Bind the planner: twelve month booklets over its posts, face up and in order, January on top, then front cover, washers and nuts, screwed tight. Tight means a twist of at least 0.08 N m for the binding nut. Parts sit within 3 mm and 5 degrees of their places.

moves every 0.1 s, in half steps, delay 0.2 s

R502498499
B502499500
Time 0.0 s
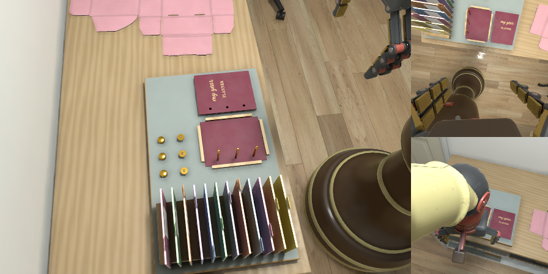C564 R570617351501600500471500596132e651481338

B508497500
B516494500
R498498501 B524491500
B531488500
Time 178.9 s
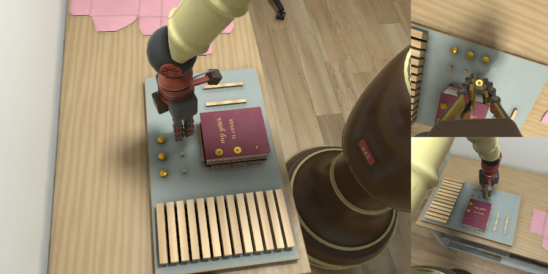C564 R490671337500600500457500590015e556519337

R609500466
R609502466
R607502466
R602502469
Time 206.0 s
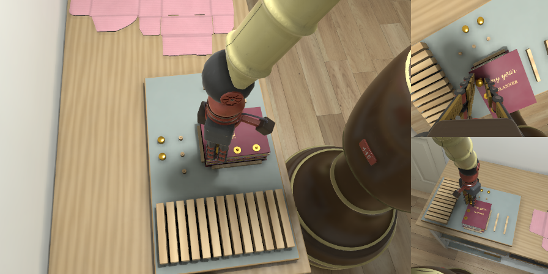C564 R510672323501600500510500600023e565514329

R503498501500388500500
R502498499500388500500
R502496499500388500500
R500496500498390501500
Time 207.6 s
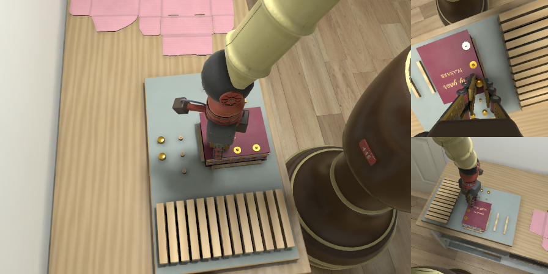C564 R510672323501600500487500401017e565514329

R500498500498500501493
hold
hold
R500498500501548502500
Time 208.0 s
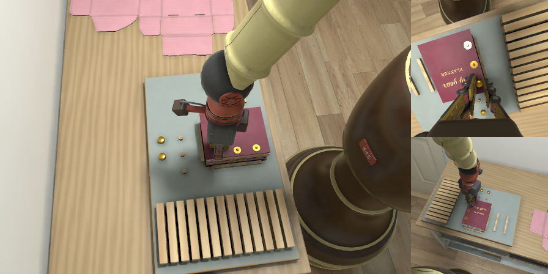C564 R510672323501600500487500401016e565514329

R500498500501594502500
R500498500500612500500
R500498500500612500500
R500498500500612500500
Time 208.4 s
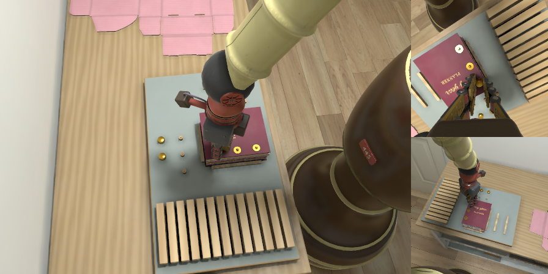C564 R510672323500600500455500410016e565514329

R500498500500612500500
R500498500500612500500
R500498500500612500500
R500498500500612500500
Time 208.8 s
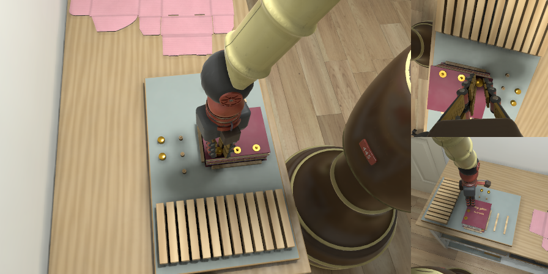C564 R510672323501600500401501483016e565514329

R502498499500614500500
R502498499500614500500
R502498499500612500500
R502498499500612500500
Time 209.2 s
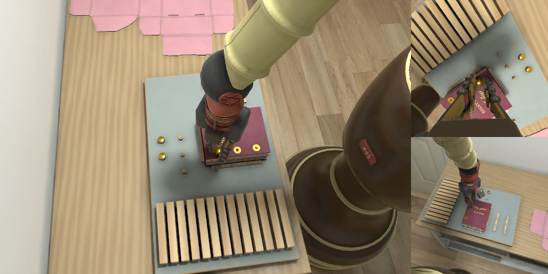C564 R510672323501600500415501553016e565514329

R502498499501612502500
R502498499499612503500
R502498499498612501500
R502498499500614500500
